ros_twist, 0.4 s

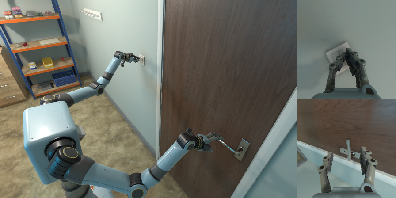R 741 -483 1039, 87 -17 -47, 47 -1 88, 75. L 814 468 1192, 87 25 -43, 0 86 50, 0. Camera 128 -773 1747, 44 69 -58, 84 -55 -2

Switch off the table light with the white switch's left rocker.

right_twist: {linear: {x: -0.001, y: 0.002, z: 0.000}, angular: {x: 0.00, y: 0.00, z: 0.00}}
right_gripper: {position: 0.075}
left_twist: {linear: {x: 0.030, y: 0.003, z: 0.000}, angular: {x: 0.00, y: 0.00, z: 0.00}}
left_gripper: {position: 0.000}
